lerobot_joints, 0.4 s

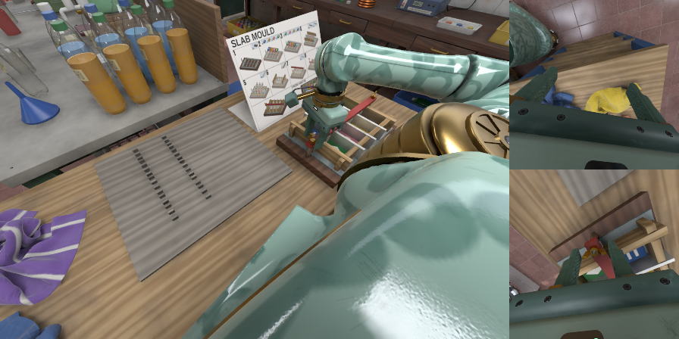R joints 114 111 -107 135 121 -113 -2, 271 -451 931, -1 -1 -100, 90 -44 0, 44. L joints 83 127 -72 117 135 -107 -10, 205 578 1012, 1 0 -100, 58 82 1, 110. Torso joints 285. Base. Head -48 54. Camera 136 -54 1311, 39 -44 -81, -74 -67 0
{"right_j1.pos": 114.2, "right_j2.pos": 111.0, "right_j3.pos": -106.7, "right_j4.pos": 135.0, "right_j5.pos": 120.8, "right_j6.pos": -112.6, "right_j7.pos": -2.2, "right_grip.pos": 40, "left_j1.pos": 82.7, "left_j2.pos": 127.5, "left_j3.pos": -72.5, "left_j4.pos": 117.3, "left_j5.pos": 135.1, "left_j6.pos": -107.1, "left_j7.pos": -9.7, "left_grip.pos": 100, "t1.pos": 285.1, "forward.pos": 0.0, "left.pos": 0.0, "turn_left.pos": 0.0, "pan.pos": -47.9, "tilt.pos": 54.1}

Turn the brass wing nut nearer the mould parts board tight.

{"right_j1.pos": 122.0, "right_j2.pos": 112.0, "right_j3.pos": -112.3, "right_j4.pos": 134.9, "right_j5.pos": 122.8, "right_j6.pos": -117.6, "right_j7.pos": -53.8, "right_grip.pos": 40, "left_j1.pos": 82.7, "left_j2.pos": 127.5, "left_j3.pos": -72.5, "left_j4.pos": 117.3, "left_j5.pos": 135.1, "left_j6.pos": -107.1, "left_j7.pos": -9.8, "left_grip.pos": 100, "t1.pos": 285.2, "forward.pos": 0.0, "left.pos": 0.0, "turn_left.pos": 0.0, "pan.pos": -47.9, "tilt.pos": 54.0}
